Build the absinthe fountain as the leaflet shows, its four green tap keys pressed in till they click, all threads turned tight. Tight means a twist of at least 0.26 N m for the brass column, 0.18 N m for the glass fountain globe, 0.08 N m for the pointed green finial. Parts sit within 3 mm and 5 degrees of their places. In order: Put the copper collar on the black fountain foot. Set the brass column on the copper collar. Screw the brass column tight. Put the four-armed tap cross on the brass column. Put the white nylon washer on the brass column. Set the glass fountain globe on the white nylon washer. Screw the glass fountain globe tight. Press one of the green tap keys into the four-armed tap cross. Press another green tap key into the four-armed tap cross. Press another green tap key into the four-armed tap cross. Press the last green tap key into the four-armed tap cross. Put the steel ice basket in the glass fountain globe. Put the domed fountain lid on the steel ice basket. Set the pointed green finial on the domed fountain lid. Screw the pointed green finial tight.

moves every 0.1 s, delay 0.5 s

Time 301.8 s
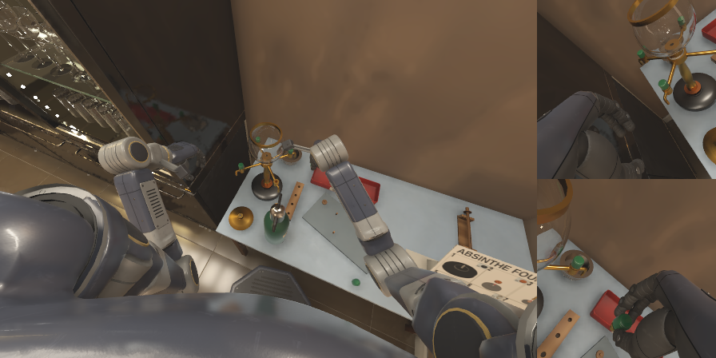C560 R535641345500600500535500594011t515533624i525560625m506559624r490543556l478542551e567622261 L440631334500600500460500408037t515479624i523428626m506428625r490459566l479461560e443630256 E512560

R482514496500507501500t505525490i496484493
R492509497500504501500
R499502498
hold
hold
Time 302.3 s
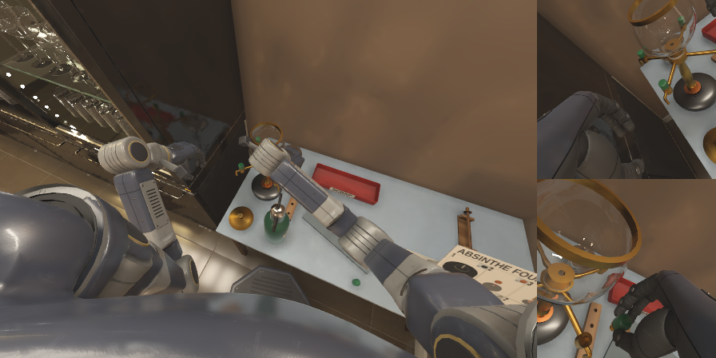C560 R510644341501600500564500577012t515533624i525559625m506559624r490543556l478542551e553616274 L440631334500600500460500408037t515479624i523428626m506428625r490459566l479461560e443630256 E512560

R502508497503500501500
R504515496505500501500
R504511497
hold
R501499499501500500500
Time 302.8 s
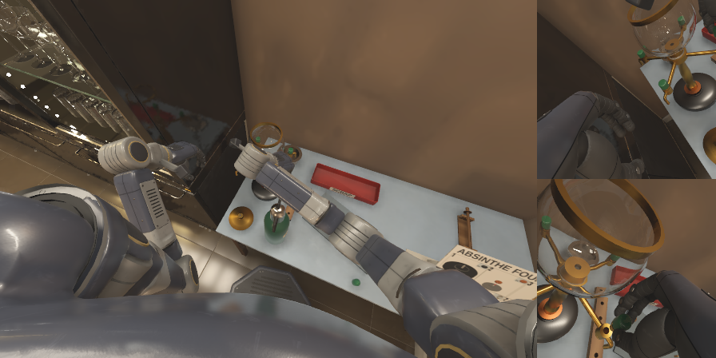C560 R505648341500600500569500572012t515533624i525559625m506558624r490543556l478542551e548615276 L440631334500600500460500408037t515479624i523428626m506428625r490459566l479461560e443630256 E512560

R500499499
Ri495483493m499491496
hold
R501502499
R501504499
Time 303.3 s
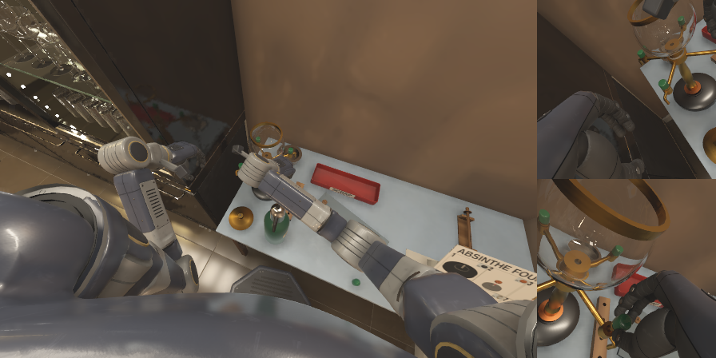C560 R506653340499600504569497572012t515533624i525559625m506558624r490543556l478542551e550618272 L440631334500600500460500408037t515479624i523428626m506428625r490459566l479461560e443630256 E512560

R500504499
R500503499
R501503498
R501503498
hold
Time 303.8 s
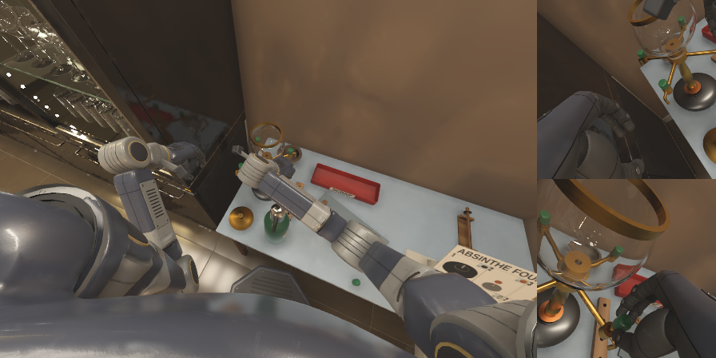C560 R506653340499600505569497572012t516532624i522560625m505558624r490543556l478542551e550618272 L440631334500600500460500408037t515479624i523428626m506428625r490459566l479461560e443630256 E512560

hold
Rt502526490m500492497
hold
R501500499
R501503499
